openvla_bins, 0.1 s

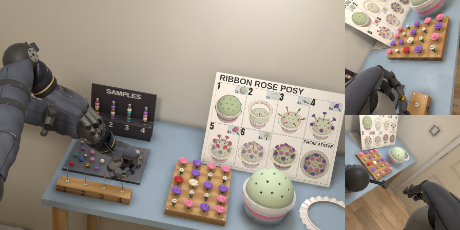R -237 38 1337, -11 82 56, 98 -1 21, 96, tips 15 -12 123, 21 106 124, 4 106 125, -13 107 122, -28 104 102. L -142 180 1656, -12 82 55, -80 25 -54, 1, tips 18 -34 107, 19 -57 108, 6 -43 69, -10 -41 61, -21 -40 55. Camera 1162, 11 -82 -56

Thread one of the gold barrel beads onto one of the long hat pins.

128 128 128 128 128 128 255 128 128 128 128 128 128 128 128 128 128 128 128 128 128 128 127 135 133 128 128 128 1 128 128 128 128 128 128 128 128 128 128 128 128 128 128 128
